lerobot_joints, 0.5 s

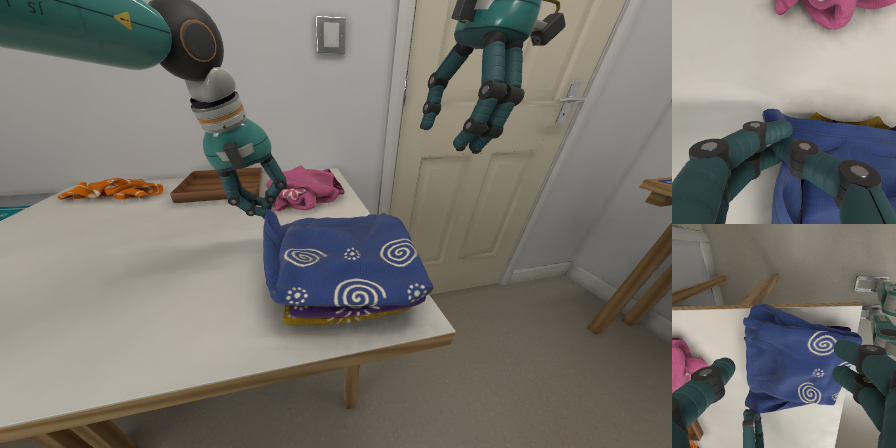R joints 73 64 -47 97 -89 93 47, 494 -232 1022, 9 18 -98, -100 0 -9, 79, tips 0 -48 146, 12 47 147, -12 47 147. L joints 85 31 -77 68 -99 63 -35, 596 22 887, 25 -21 -95, -3 -98 21, 0, tips 0 0 141, 12 -2 143, -12 -7 145. Torso joints 487. Base. Head -12 30. Camera 197 -19 1069, 85 -18 -50, -21 -98 0
{"right_j1.pos": 72.6, "right_j2.pos": 63.8, "right_j3.pos": -47.0, "right_j4.pos": 96.7, "right_j5.pos": -88.6, "right_j6.pos": 93.0, "right_j7.pos": 46.8, "right_grip.pos": 63, "right_thumb_x.pos": 0.0, "right_thumb_y.pos": -48.5, "right_thumb_z.pos": 146.0, "right_index_x.pos": 11.5, "right_index_y.pos": 47.5, "right_index_z.pos": 147.1, "right_middle_x.pos": -11.5, "right_middle_y.pos": 47.4, "right_middle_z.pos": 147.0, "left_j1.pos": 85.4, "left_j2.pos": 31.0, "left_j3.pos": -77.2, "left_j4.pos": 67.7, "left_j5.pos": -98.6, "left_j6.pos": 63.0, "left_j7.pos": -35.1, "left_grip.pos": 0, "left_thumb_x.pos": 0.0, "left_thumb_y.pos": -0.2, "left_thumb_z.pos": 140.7, "left_index_x.pos": 11.5, "left_index_y.pos": -2.0, "left_index_z.pos": 143.4, "left_middle_x.pos": -11.5, "left_middle_y.pos": -6.9, "left_middle_z.pos": 145.2, "t1.pos": 487.2, "forward.pos": 0.0, "left.pos": 0.0, "turn_left.pos": 0.0, "pan.pos": -12.0, "tilt.pos": 30.0}

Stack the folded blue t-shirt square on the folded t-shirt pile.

{"right_j1.pos": 72.5, "right_j2.pos": 63.9, "right_j3.pos": -47.0, "right_j4.pos": 96.7, "right_j5.pos": -88.6, "right_j6.pos": 92.9, "right_j7.pos": 46.8, "right_grip.pos": 63, "right_thumb_x.pos": 0.0, "right_thumb_y.pos": -48.8, "right_thumb_z.pos": 146.0, "right_index_x.pos": 11.5, "right_index_y.pos": 47.9, "right_index_z.pos": 147.1, "right_middle_x.pos": -11.5, "right_middle_y.pos": 47.8, "right_middle_z.pos": 147.0, "left_j1.pos": 92.4, "left_j2.pos": 19.6, "left_j3.pos": -84.2, "left_j4.pos": 59.3, "left_j5.pos": -105.1, "left_j6.pos": 71.7, "left_j7.pos": -27.8, "left_grip.pos": 0, "left_thumb_x.pos": 0.0, "left_thumb_y.pos": -16.7, "left_thumb_z.pos": 129.9, "left_index_x.pos": 11.5, "left_index_y.pos": 10.5, "left_index_z.pos": 136.8, "left_middle_x.pos": -11.5, "left_middle_y.pos": 11.4, "left_middle_z.pos": 136.1, "t1.pos": 487.2, "forward.pos": 0.1, "left.pos": 0.2, "turn_left.pos": 0.0, "pan.pos": -12.0, "tilt.pos": 30.0}
